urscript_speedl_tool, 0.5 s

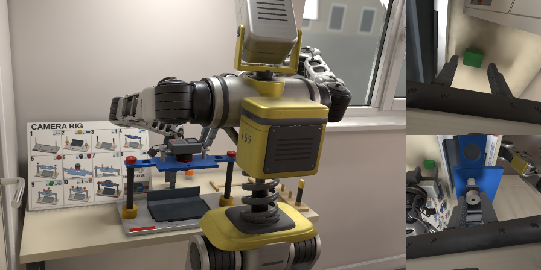R 43 401 1199, -27 94 -19, 58 0 -81, 25. L -75 618 1320, 0 100 0, -35 0 94, 54. Base. Camera 668, 2 30 95, 100 -8 0

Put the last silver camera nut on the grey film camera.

speedl(in_tool([0.000, 0.000, 0.000, 0.00, 0.00, 0.00]), a=5) # right
rq_move(163) # right
speedl(in_tool([0.000, 0.000, 0.000, 0.00, 0.00, 0.00]), a=5) # left
rq_move(130) # left
set_base([0.000, 0.000, 0.000])
